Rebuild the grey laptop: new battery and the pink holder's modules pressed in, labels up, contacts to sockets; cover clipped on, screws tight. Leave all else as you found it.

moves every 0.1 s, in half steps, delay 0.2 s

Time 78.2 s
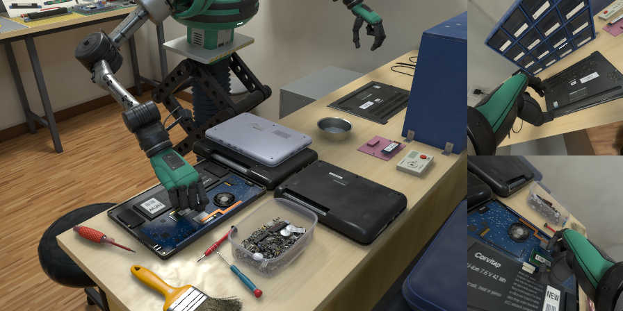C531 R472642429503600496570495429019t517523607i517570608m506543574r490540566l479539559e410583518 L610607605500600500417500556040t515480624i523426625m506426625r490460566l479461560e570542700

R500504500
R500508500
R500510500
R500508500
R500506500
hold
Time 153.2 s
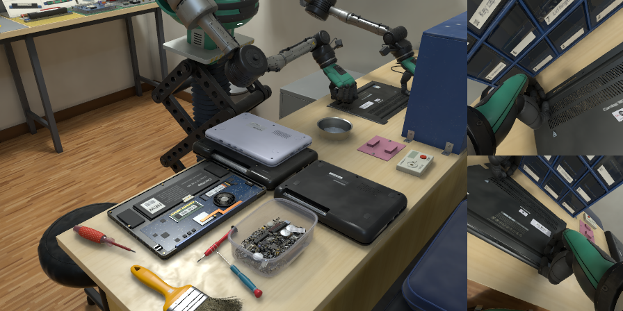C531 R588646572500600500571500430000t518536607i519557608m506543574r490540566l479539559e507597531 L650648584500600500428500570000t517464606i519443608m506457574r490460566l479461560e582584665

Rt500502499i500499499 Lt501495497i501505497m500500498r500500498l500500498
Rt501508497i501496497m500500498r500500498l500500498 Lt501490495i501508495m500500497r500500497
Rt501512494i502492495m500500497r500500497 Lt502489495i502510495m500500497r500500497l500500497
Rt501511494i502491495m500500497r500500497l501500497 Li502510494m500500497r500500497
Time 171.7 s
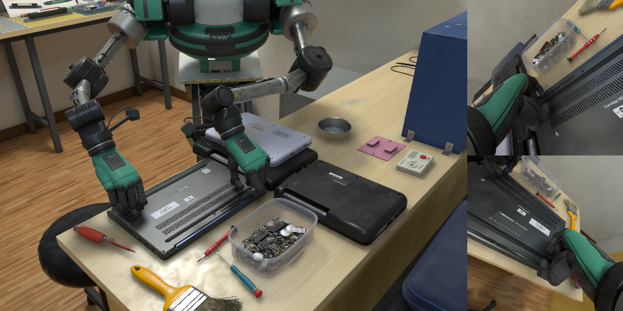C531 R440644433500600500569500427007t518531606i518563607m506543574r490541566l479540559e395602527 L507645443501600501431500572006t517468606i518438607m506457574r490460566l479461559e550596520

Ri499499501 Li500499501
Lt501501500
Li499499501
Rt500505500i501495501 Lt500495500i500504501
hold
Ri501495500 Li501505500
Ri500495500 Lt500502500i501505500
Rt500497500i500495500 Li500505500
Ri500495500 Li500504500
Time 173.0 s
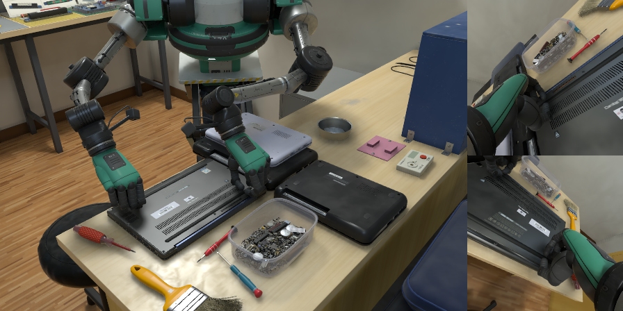C531 R441643433501600500569500427001t518533607i519553608m506543574r490541566l479540559e395602527 L507645443501600501431500572001t517468606i519446607m506457574r490460566l479461559e550596520

Rm500500497r500500497l500500497 Lt501489495i502509496m500500497r500500497
Ri502490494m500500497r500500497 Lt501489495i501509495m500500497r500500497l501499497
Rt501511494m500500497l501501498 Li501510495m500500497r500500497
Rm500500497r500500497l501501498 Li502510494m500500497r500500497l500500498
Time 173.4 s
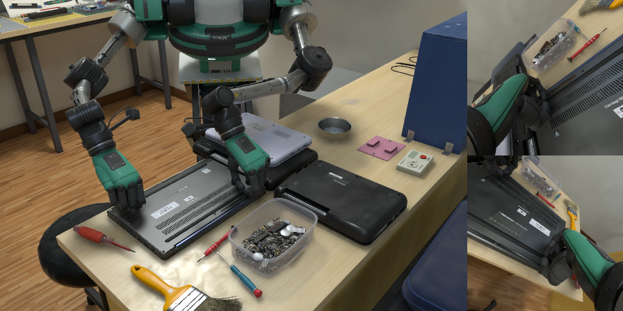C531 R441643433500600500569500427000t518536606i519553607m506544571r490541563l479540557e395602527 L507645444500600501431500572000t518465606i520447606m506457572r490460563l479461557e550596520

Rm500500497l500501498 L500504500m500500497r500499497l500500498
Rm500500497r500501497l500500498
Lm500500497r500499497l500499498
Rm500500497r500501498l500501498 L500502500
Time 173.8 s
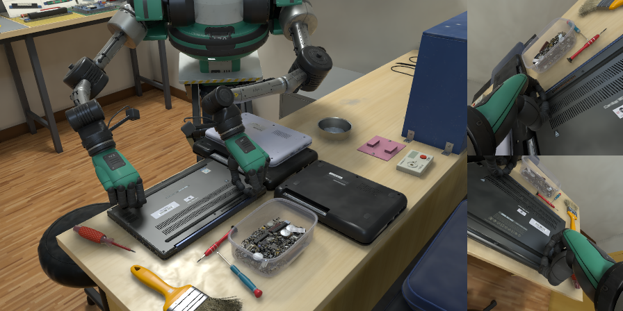C531 R440643433500600500569500427000t518536606i520553607m507544567r490541559l479541554e395602527 L507645443500600501431500572000t518465606i520448607m507457568r490460559l479460554e550596520

hold
L500504500t501489494m500499498r500499499l500499499
Rm500501499r499501499
hold
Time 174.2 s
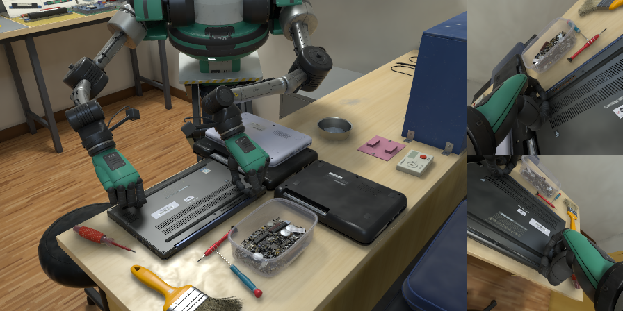C531 R440643433500600500569500427000t518536606i520553607m507544564r490542557l478541552e395602527 L507645443500600501431500572000t518465606i520448607m507457565r490459557l478459552e550596520

hold
R500500500 L500502500
L500500500
R500498500 L500498500
hold
R500496500 L500496500
hold
R500494500 L500494500t502488493i502511493m500499499r499499499
Rt501512493i502489493
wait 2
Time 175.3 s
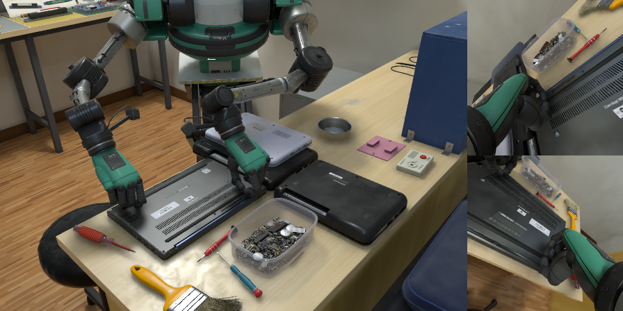C531 R440643433500600501569500427000t518536606i520553608m507545563r490542556l478542551e395602527 L507645443501600501431500572000t518465606i519448607m507455563r490458556l478458551e550596520

hold
R500500500 L502500501
R500510500 L502510501
R499518502 L502518501
R499526502 L502524501
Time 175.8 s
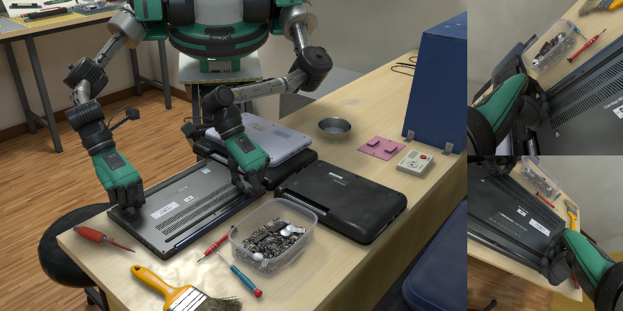C531 R441643433500600500569500427000t518536607i519552608m507545563r490542556l478542551e395602527 L507645443500600501431500572000t518465607i519448608m507455562r490457556l478458551e550596520

R499530502 L499528502
R499530502
R499532502504500501500 L500528500
hold
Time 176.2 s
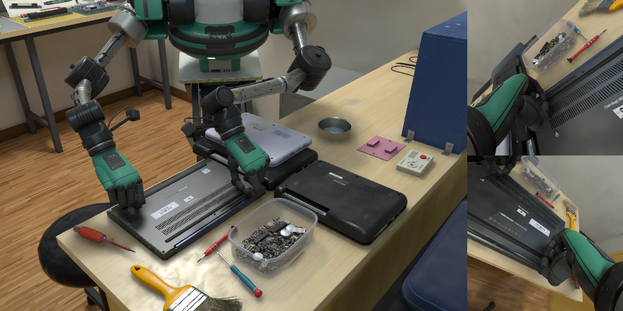C531 R441644432501600499569498427000t518536606i519553607m507545563r490542556l478542551e395602527 L507645443500600499431501572000t518465606i519448606m507455562r490457556l478458551e549596521

hold
hold
hold
L500526500
R499530502
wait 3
R499520502505500504500t501507498i501494498 L502516501506500499500t501493498i501506498
R497512503506498505500t500500499i500499500 L503508503t500500499i500501500
R497510503t500499500i500501500 L503506503506500499500t500501500i500499500
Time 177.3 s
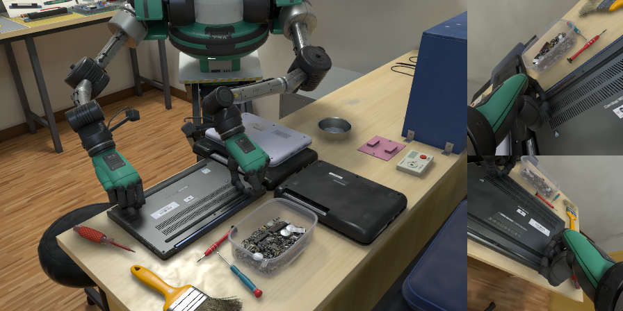C531 R441644432501600499568498427000t518535605i519553607m507545563r490542556l478542551e395603527 L507645443500600499431501572000t518465605i519448606m507455562r490457556l478458551e549596520

R497508503t500498500i500502500 L503504503t500502500i500498500
Rt500497501i500503501 Lt500503500i500497500
R497506503t500497500i499504501 L500502503t500504501i499496501
Rt500497500i498509501m500499504r500500503l500498502 Lt499505500i498491501m500501504r500501504l501502502
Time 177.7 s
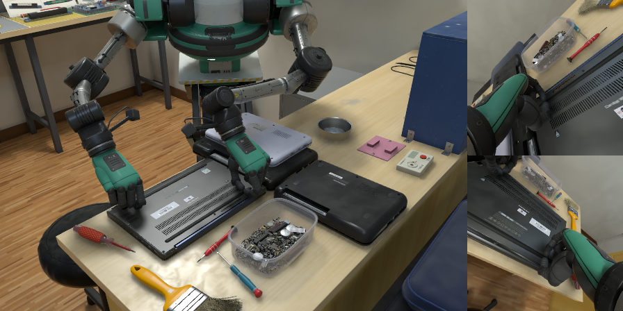C531 R440644433500600501569501428000t518534606i519553606m507545563r490542556l478542551e395602526 L507645443500600502431499572000t518466605i519447606m507455562r490457556l478458551e550596520

R499504502i498511501m500498507r500499504l501498503 L500500500t500504501i498490502m500502507l501503503
R500498500t500500501i498510502m500499508r501497504l501498504 L500494500i498490502m500501508r500502507l500502505
R500488500i499507503m500500506r500499505l501499505 L500486500t500499501i499493502m500500506
R500472500i499503502m500501504r500500504 L500472500t500497500i500499500m500500505r500500503l501500503
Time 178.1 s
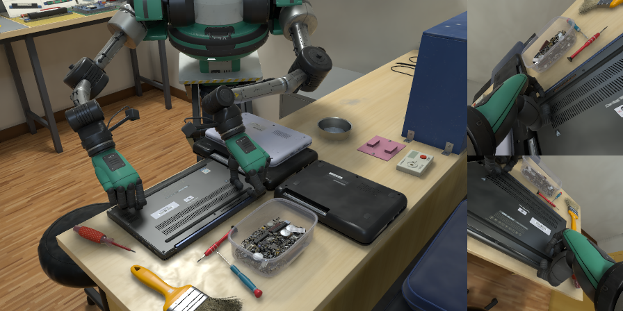C531 R440644433500600501569501428007t518530606i518562606m507543568r490541559l479540554e395602527 L507645444501600502431499572010t517472606i518438607m507457568r490459559l479461554e550596520

R502460501i500498500m500501503r500501503l500500503 L500458500i500503500r500500502l501500502
R502452501i501496500r500500502 L500450500r500500502
R502452501r500500502l500500501 L500454500i500503500r500500502l500500502
R500470500i500498500l500500501 L500470500
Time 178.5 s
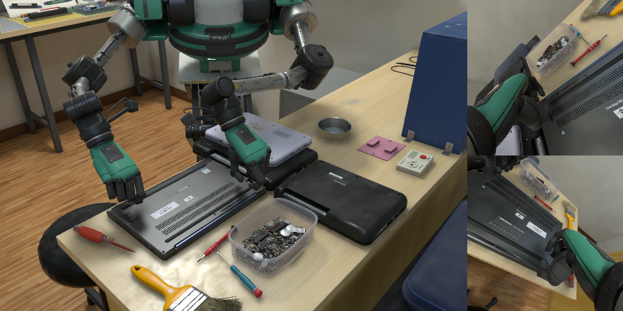C531 R440637433499600501569501428009t518531607i517565608m507544574r490541564l479539558e395600526 L507638443501600502431499572008t518469606i517435608m507457574r490459564l479461558e550594520

R500490500
hold
hold
hold
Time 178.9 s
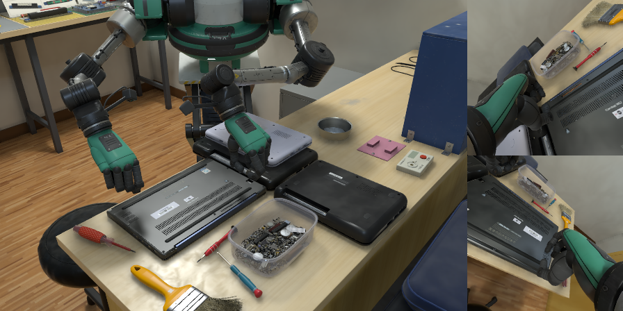C531 R440632433499600502569501428007t518531607i518563608m507544574r490541566l478539560e394598525 L507633443500600502431499572007t518469606i518437608m507457574r490459566l478461559e550592519

hold
L502502501
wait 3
R500480500 L499480502
R500460500 L500462503
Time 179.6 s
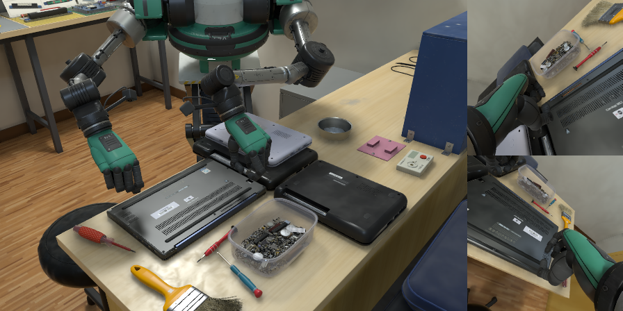C531 R440632433499600502569501428007t518531607i518563608m507544574r490541566l478539560e394598525 L507633443501600502431499572007t518469606i518437608m507457574r490459566l478461559e550592519

R499452502 L499454502e503476493
R500460503 L502460501
R499476502 L500474500
R500492500
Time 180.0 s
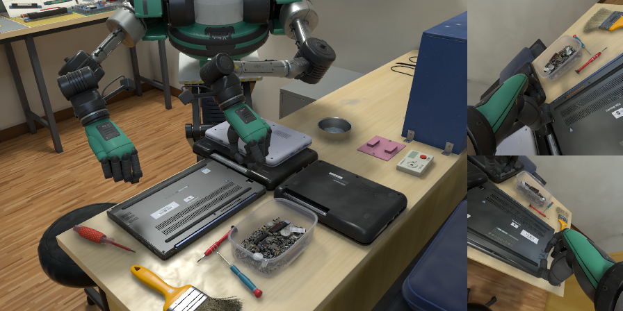C531 R440625433500600501569501428007t518531607i518563608m507544574r490541566l478539560e394596524 L507626443501600502431499572007t518469606i518437608m507457574r490459566l478461559e551589518

hold
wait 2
Lt500503505i499496506m499500505
Lt500514514i500483515m499495523
Lt501526517i502469516m498472543
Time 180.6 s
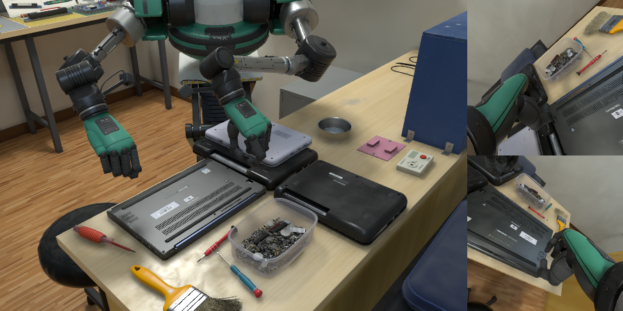C531 R440623433499600502569501428007t518531607i518563608m507544574r490541566l478539560e394595523 L507624443501600502431499572007t518469606i518437608m507457574r490459566l478461559e551588517

Lt499535511i505466508m498449543
Lt499529503i506477501m499448524
Lt497516499m503464506
Li502497499
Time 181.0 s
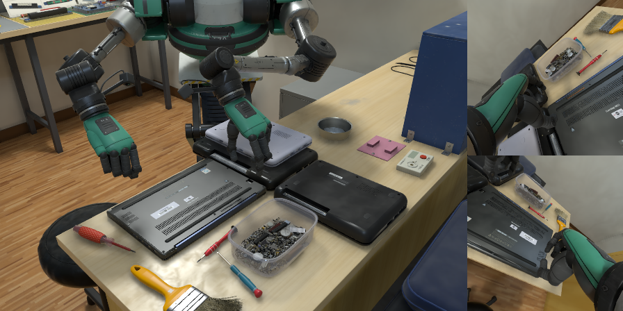C531 R440623433499600502569501428007t518531607i518563608m507544574r490541566l478539560e394595523 L507624443501600502431499572064t518496625i519405626m503430619r490459566l478461559e551588517

hold
Lt500501500
Rt500497504i500504505m499499504
Rt500486514i500517515m499504522
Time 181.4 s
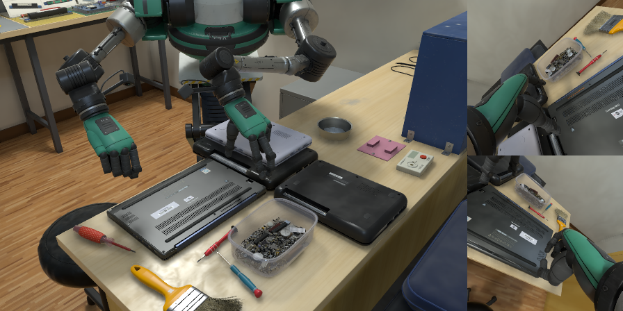C531 R440623433499600502569501428007t518531607i518563608m507544574r490541566l478539560e394595523 L507624443501600502431499572096t515512623i523397625m506394625r490459566l478461559e551588517

Rt500471517i502531516m498526543
Rt500467511i503533508m499551543
Rt499472503i506523501m500551525
Rt497485499m503536506
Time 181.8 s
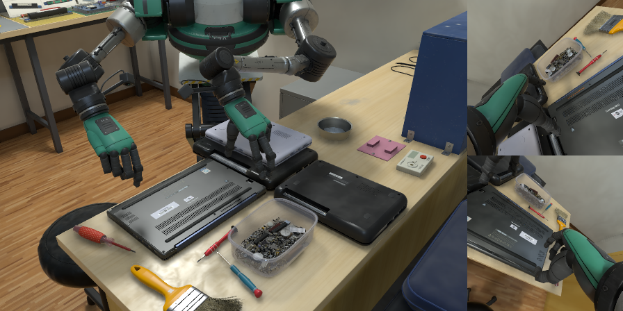C531 R440623433499600502569501428049t518509623i518589626m504558611r490541566l478539560e394595523 L507624443501600502431499572096t515512623i523397625m506394625r490459566l478461559e551588517

Rt498493499i503504499m502517500
hold
hold
hold
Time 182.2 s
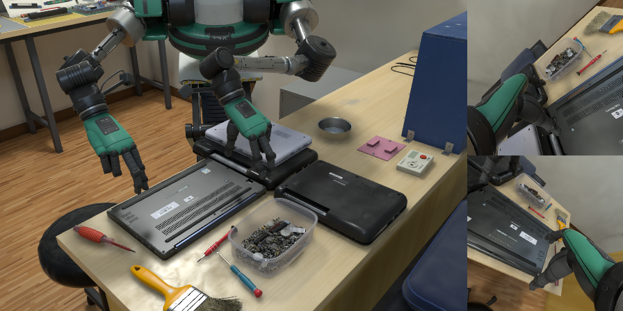C531 R440623433499600502569501428096t515488623i524605624m506605625r490541566l478539560e394595523 L507624443501600502431499572096t515512623i523397625m506394625r490459566l478461559e551588517

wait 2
R499482514500504500500t499506501i500496501m500499500 L512490492500508500500t500497501i501501500m500502500
R498464532500510500500t499511501i500488501m500493500 L525484482500516500500t500491501i501506500m500507500
R495448547500514500500t500515501i500484501m500488500 L542486470497524500500t500487501i500510500m500512500
R495440557500516500500t500512500i500487500m500488500 L553494463497530500500t500488500i500508499m500512500
R495434563500518500500t500512500i500488500m500488500 L560498458497534500500t499489500i500509499m500512500
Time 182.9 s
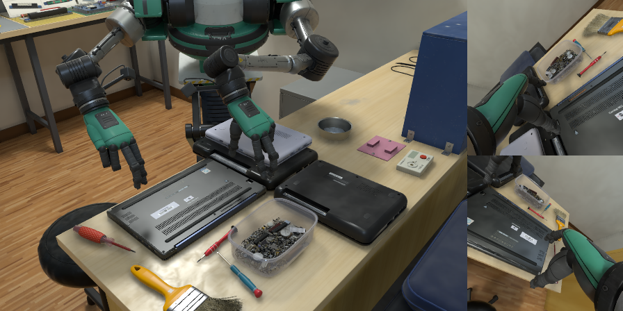C531 R440619435499600501567501425093t515494624i524600625m506604625r490541566l478539560e392595525 L509622441501600502435499576095t515508624i524400626m506397625r490459566l478461559e553587517

R494434565500520500500t500513500i500487500m500488500 L561498457499536502500t499487500i500511500m500512500
R494436565502520501500t500513500i500488500m500488500 L559498455499536502500t500486500i500512500m500512500
R494434565503520500500t500505500i500495500m500488500e468474520 L558498457497536500500t500495500i500507500
R494434565501520498500t500502500i500497500m500495500 L558500457497536500500t501495500m500502500
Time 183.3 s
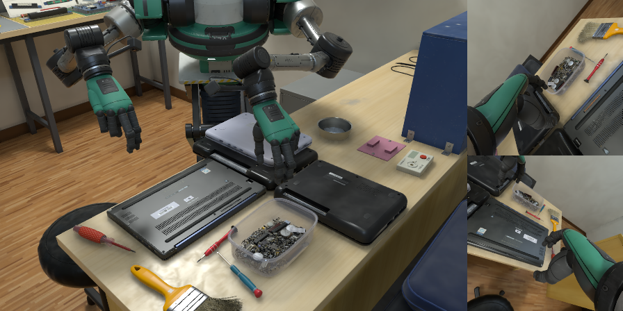C531 R439606448500600500556500417058t515511624i524581625m506587625r490541566l478539560e383593531 L521622433501600502455499589064t515492624i524414625m506414625r490459566l478461559e563586519

R493434566500520500500t500502500m500495500 L561500457497536500500t500501500i500502500m500502500
R494436565500518500500t500504499i500497499m500498499 L560500458497536500500t500497500i500504500m500504500
R495438560500518500500t500501500i500499500m500498500 L557498458499534502500t500495499m500504499
R495450550503514500500t500504499i500498500m500497499 L546500465499528502500t501486498i499507499m500507498r500500497l501499498
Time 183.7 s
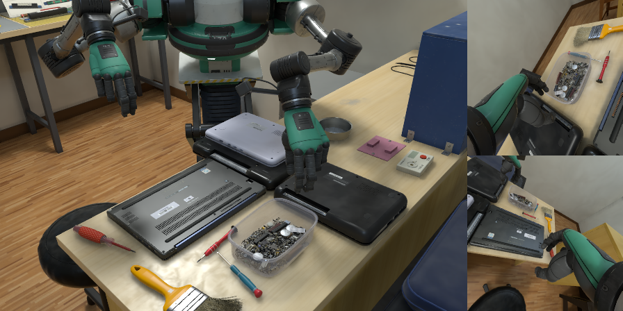C531 R438592461500600500543500410043t515518625i524575625m506577625r490541566l478539560e377588535 L533622424501600501479499598049t515484624i524421625m506421625r490459566l478461559e568584521

R495462537503510500500t500499500i500501500m500499500 L533500475499520502500t500499500i500501500m500501500r500501500l501500500
R498478522502506501500i500501500 L517500485497512500500
Lr500500502
L500500500500500500500l500500501
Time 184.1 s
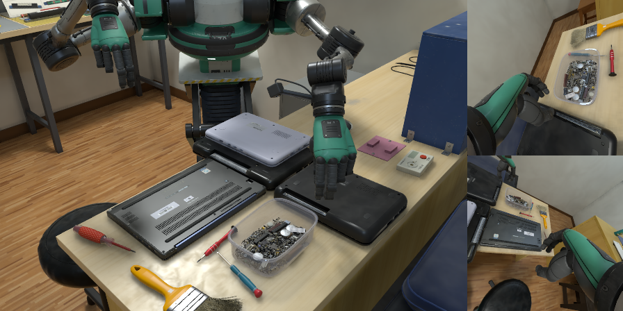C531 R437582472500600500534500406037t515521624i524573625m506573625r490541566l478539560e375583537 L543622417500600501500499600034t516476623i523427625m506427624r490460564l479461558e569582520

hold
hold
hold
hold
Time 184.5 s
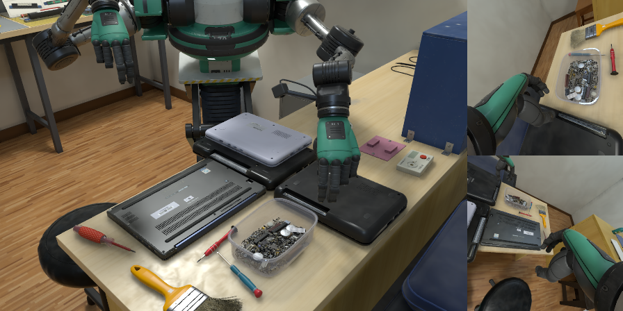C531 R437580473499600500532500405040t515519624i524574625m506574625r490541566l478539560e375583536 L544622416500600500501500600041t515481624i524425625m506425625r490460566l479461560e568582520

L500498500
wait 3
B499498495
B496491481
B493482464
R490500502500500497500 B490475449
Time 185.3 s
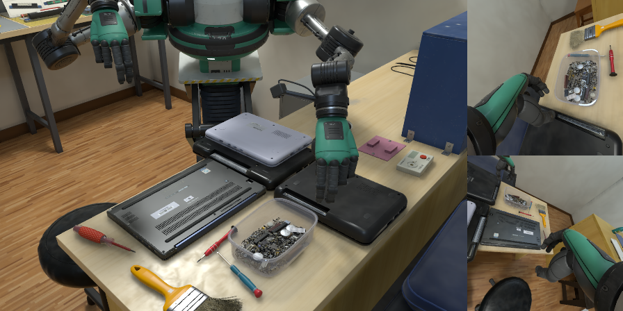C531 R435580474499600500531501405040t515519624i524574625m506574625r490541566l478539560e374583537 L542622415500600500502500600041t515481624i524425625m506425625r490460566l479461560e568582520

B487472441
B487472441
B489476449
B493483463
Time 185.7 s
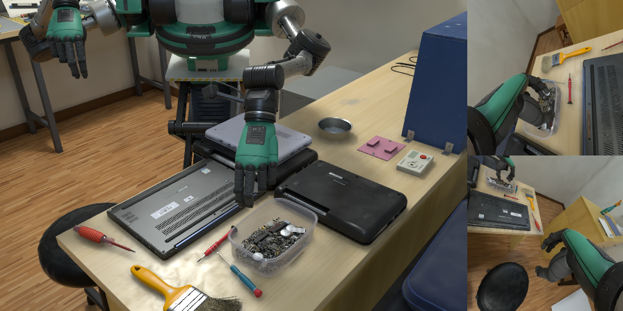C531 R405581487500600500517500401040t515519624i524574625m506574625r490541566l478539560e357583556 L501622413500600500518500598041t515481624i524425625m506425625r490460566l479461560e546582513

B497491481
B501497486
B505500474
B509500457
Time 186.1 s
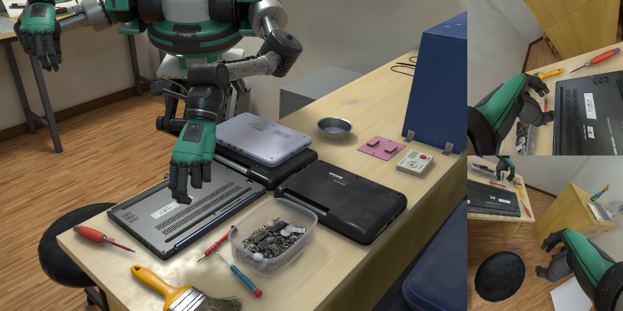C531 R389581497500600500508500400040t515519624i524574625m506574625r490541566l478539560e345583573 L478621415501600500526500597041t515481624i524425625m506425625r490460566l479461560e528582510

B511498446
B512498441
R496500502 B511499443
B509500453
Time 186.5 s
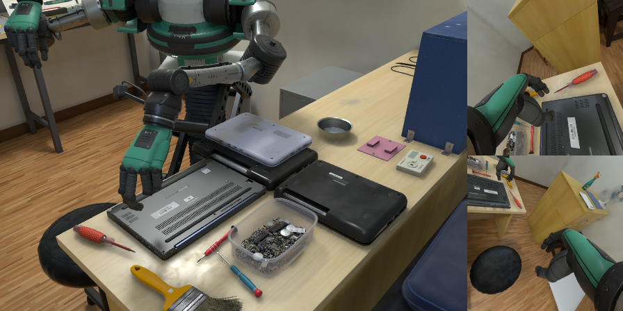C531 R374581504500600500495500400040t515519624i524574625m506574625r490541566l478539560e341583584 L452621411500600500539500592041t515481624i524425625m506425625r490460566l479461560e516582501

B506500469
hold
hold
hold
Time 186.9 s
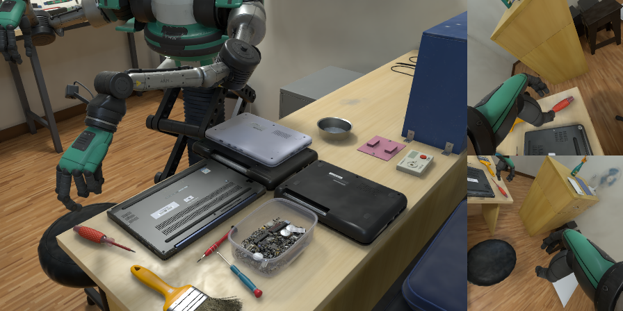C531 R361581513500600500483500401040t515519624i524574625m506574625r490541566l478539560e338583598 L428621411500600500549500587041t515481624i524425625m506425625r490460566l479461560e500582491

hold
hold
L497522500
L494542501
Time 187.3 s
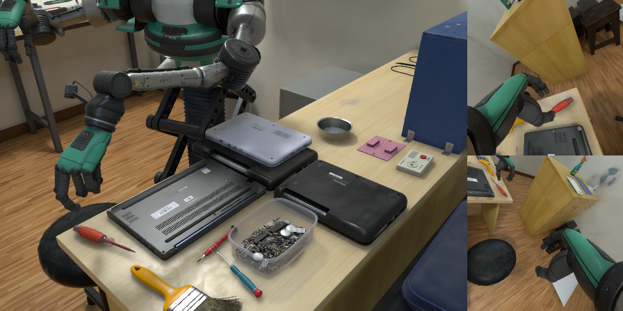C531 R361581513500600500483500401040t515519624i524574625m506574625r490541566l478539560e338583599 L428621411500600500549500587041t515481624i524425625m506425625r490460566l479461560e499582491

L493550499500502500500
L494544498
L497526500
hold
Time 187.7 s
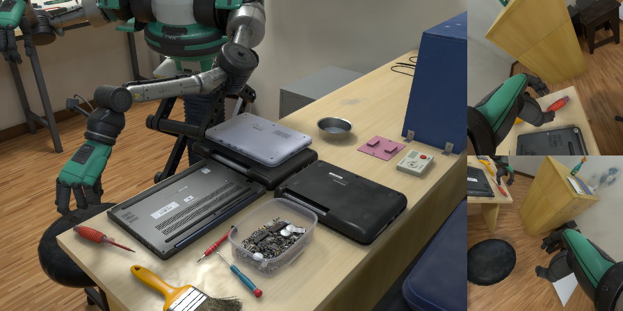C531 R361581513500600500483500401040t515519624i524574625m506574625r490541566l478539560e338583599 L427629411500600500550500587041t515481624i524425625m506425625r490460566l479461560e498584492

hold
L515514491
L525530482500498500500
L529538480
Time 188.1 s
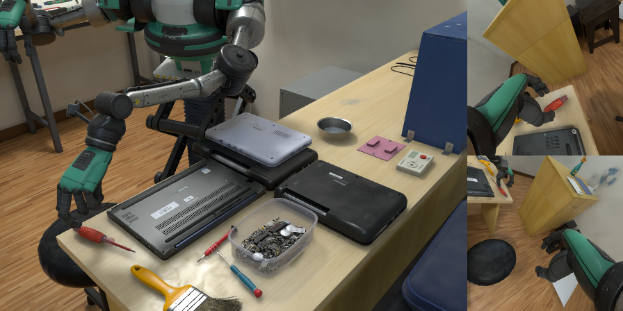C531 R361580513500600500483500401040t515519624i524574625m506574625r490541566l478539560e338583599 L427632411500600500550500586041t515481624i524425625m506425625r490460566l479461560e497586492

L523536485500498500500
L512534492
L503532497
L500520500
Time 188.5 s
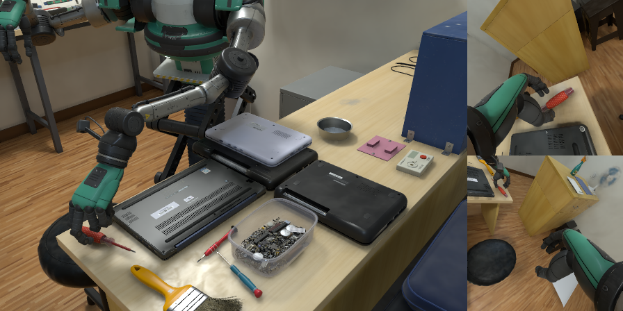C531 R361581513500600500483500401040t515519624i524574625m506574625r490541566l478539560e338583599 L432639407500600500549500587041t515481624i524425625m506425625r490460566l479461560e498587493

hold
hold
hold
L500500500
L500504500
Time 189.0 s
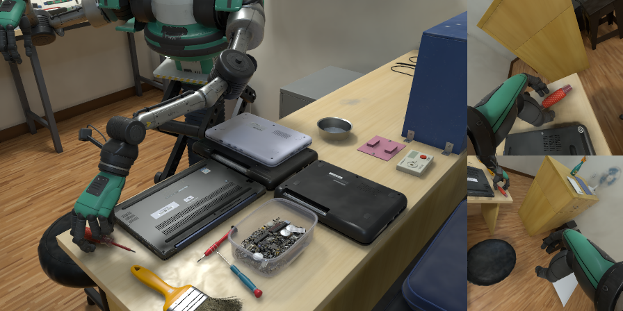C531 R361581513500600500483500401040t515519624i524574625m506574625r490541566l478539560e338583599 L432643407500600500549500587041t515481624i524425625m506425625r490460566l479461560e497589494

L500506500
L500508500
L500508500
L499498502
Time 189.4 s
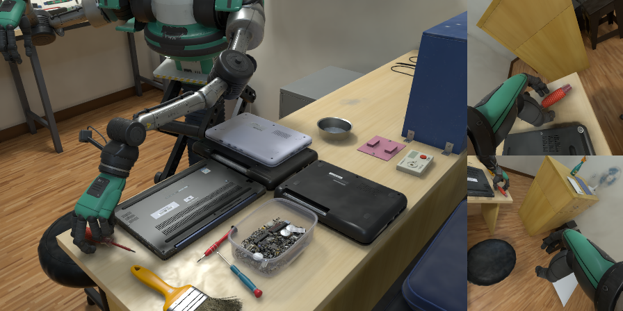C531 R361581513500600500483500401040t515519624i524574625m506574625r490541566l478539560e338583599 L432644407500600500549500587041t515481624i524425625m506425625r490460566l479461560e496589494

hold
L500500500
hold
hold
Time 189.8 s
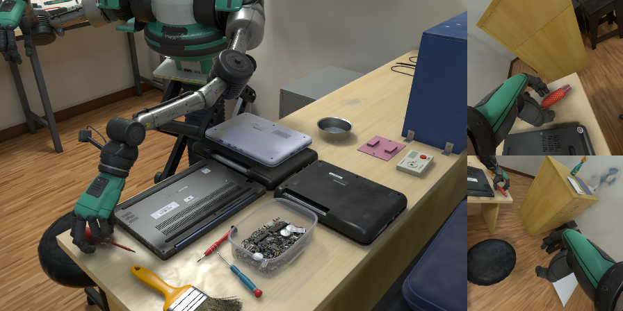C531 R361581513500600500483500401040t515519624i524574625m506574625r490541566l478539560e338583599 L432644407500600500549500587041t515481624i524425625m506425625r490460566l479461560e496589494

hold
L500496500t500495500i500505500m500505500
L500494500
Lt500495500i500505500m500505500
Lt500496500i500505500m500505500
